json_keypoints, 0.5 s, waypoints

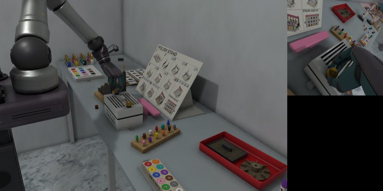R 429 204 125, 1 0 -100, 33 -94 0, 19, tips 15 29 124, 23 63 125, 6 62 125, -10 43 56, -22 42 51. Base. Camera -23 -860 599, 45 80 -40, 87 -49 1
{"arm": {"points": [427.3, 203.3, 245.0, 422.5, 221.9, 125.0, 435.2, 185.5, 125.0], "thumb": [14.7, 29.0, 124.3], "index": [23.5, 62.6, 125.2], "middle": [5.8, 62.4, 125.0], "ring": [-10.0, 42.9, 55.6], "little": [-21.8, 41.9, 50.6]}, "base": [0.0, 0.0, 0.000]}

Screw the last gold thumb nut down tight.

{"arm": {"points": [427.8, 204.6, 245.2, 438.2, 211.4, 125.2, 418.2, 196.6, 125.2], "thumb": [14.7, 28.0, 124.3], "index": [23.5, 61.6, 125.2], "middle": [5.8, 61.4, 124.9], "ring": [-10.1, 43.2, 55.4], "little": [-21.2, 41.1, 51.2]}, "base": [0.0, -0.1, 0.000]}
